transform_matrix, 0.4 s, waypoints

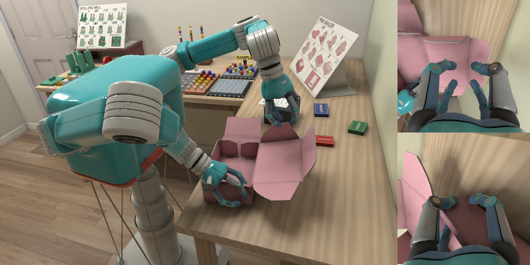R 442 -109 36, 73 9 -68, -66 35 -67, 31, tips 0 -22 123, 22 0 123, 0 22 123, -22 0 123. L 525 54 202, 30 2 -95, 57 80 19, 40, tips 0 26 123, 27 0 124, 0 -27 123, -27 0 123. Base. Camera 647 -653 609, -42 74 -52, 90 43 -11
right matrix: -0.177 -0.658 0.732 0.442 -0.932 0.351 0.090 -0.109 -0.316 -0.666 -0.676 0.036; gripper: 0.031; thumb: 0.000 -0.022 0.123; index: 0.022 0.000 0.123; middle: 0.000 0.022 0.123; ring: -0.022 0.000 0.123
left matrix: -0.768 0.567 0.297 0.525 0.598 0.801 0.018 0.054 -0.228 0.191 -0.955 0.202; gripper: 0.040; thumb: 0.000 0.026 0.123; index: 0.027 0.000 0.124; middle: 0.000 -0.027 0.123; ring: -0.027 0.000 0.123
base: 0.000 0.000 0.000

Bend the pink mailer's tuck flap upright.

right matrix: -0.165 -0.624 0.764 0.446 -0.932 0.352 0.087 -0.112 -0.323 -0.697 -0.640 0.024; gripper: 0.029; thumb: 0.000 -0.021 0.122; middle: 0.000 0.022 0.124; ring: -0.022 0.000 0.124
left matrix: -0.798 0.595 0.098 0.574 0.598 0.801 0.006 0.042 -0.075 0.063 -0.995 0.208; thumb: 0.000 0.027 0.123; index: 0.028 0.000 0.124; ring: -0.026 0.000 0.123
